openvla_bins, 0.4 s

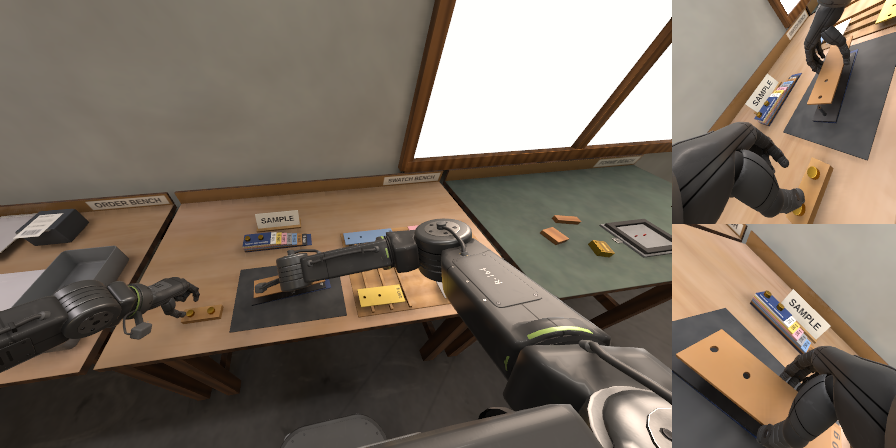R -130 162 651, -4 72 69, -26 -68 69, 52, tips 13 7 104, 18 72 105, 3 72 105, -11 72 102, -23 68 92. L -361 200 550, 0 71 70, -35 66 -67, 17, tips 13 -19 104, 13 -60 105, 5 -37 63, -8 -34 56, -18 -33 51. Base. Camera 625, 0 -71 -71

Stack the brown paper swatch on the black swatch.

121 129 129 128 128 128 118 127 128 128 128 128 128 128 128 128 128 128 128 128 128 128 128 128 128 128 128 128 52 128 128 128 128 128 128 128 128 128 128 128 128 128 128 128 128 128 128
